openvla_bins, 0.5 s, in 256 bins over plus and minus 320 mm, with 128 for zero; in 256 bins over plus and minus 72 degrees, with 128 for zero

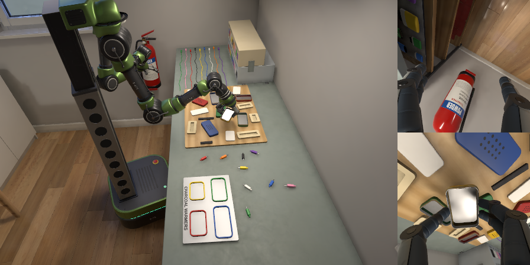R 157 -106 1407, 10 50 86, -86 -39 32, 49, tips 0 -33 145, 12 33 146, -12 33 146. L -376 -427 1933, 23 35 91, -87 49 3, 126, tips 0 75 145, 12 -74 147, -12 -74 147. Base. Camera 1813, -6 -74 -67

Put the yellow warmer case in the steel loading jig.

141 136 110 185 183 195 69 128 127 128 128 129 128 128 129 128 128 128 128 128 128 128 255 128 128 128 128 128 128 128 128 128 128 128 128
